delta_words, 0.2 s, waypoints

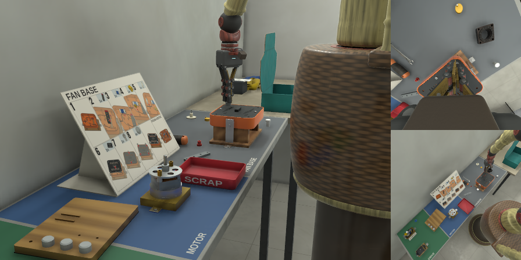R 125 286 1471, 0 100 0, 85 0 53, 0. Base. Camera 414, 0 27 96, 100 0 0

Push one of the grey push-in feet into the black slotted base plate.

R right 1 down 23 near 4 tipaway 0 B500500500
